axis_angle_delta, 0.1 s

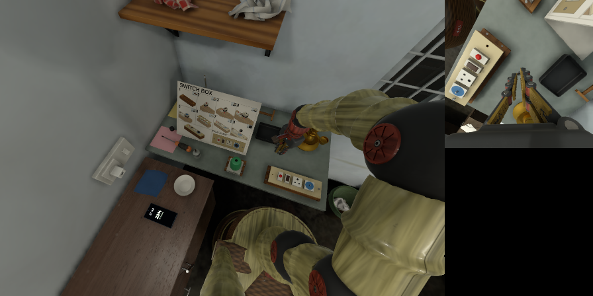R 460 25 106, 2 -1 -100, 79 61 1, 7. Base. Camera 36 208 851, 44 12 -89, 26 -97 0

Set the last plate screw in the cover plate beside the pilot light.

position: -3.9 0.2 -0.1; rotation: -0.01 0.03 1.00 18.0; gripper: 0.0
base: 0.0 0.0 0.0
